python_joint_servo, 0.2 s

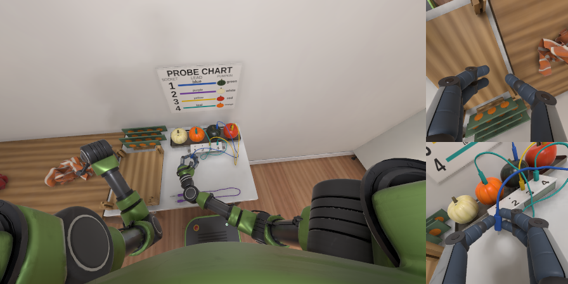R joints -59 -4 88 86 37 35, 491 82 949, 91 -25 -33, -36 -87 -33, 6, tips 0 -11 144, 12 12 146, -12 13 146. L joints 28 2 125 150 84 25, 419 493 1044, 0 20 -98, 45 88 18, 26, tips 0 22 145, 12 -21 147, -12 -21 147. Torso joints 709. Base. Camera 101 -5 1701, 54 -5 -84, -10 -100 0
right.servo_j([-1.022, -0.073, 1.536, 1.497, 0.644, 0.613])
right.gripper.move(0.006)
right.move_thumb(0.000, -0.011, 0.144)
right.move_index(0.012, 0.012, 0.146)
right.move_middle(-0.012, 0.013, 0.146)
left.servo_j([0.491, 0.032, 2.176, 2.618, 1.471, 0.429])
left.gripper.move(0.026)
left.move_thumb(0.000, 0.022, 0.145)
left.move_index(0.012, -0.021, 0.147)
left.move_middle(-0.012, -0.021, 0.147)
torso.move(0.709)
base.move(0.000, 0.000, 0.000)

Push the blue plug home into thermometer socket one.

right.servo_j([-0.913, -0.016, 1.364, 1.133, 0.503, 0.638])
right.gripper.move(0.000)
right.move_thumb(0.000, 0.002, 0.138)
right.move_index(0.012, 0.000, 0.141)
right.move_middle(-0.012, 0.000, 0.141)
left.move_thumb(0.000, 0.022, 0.146)
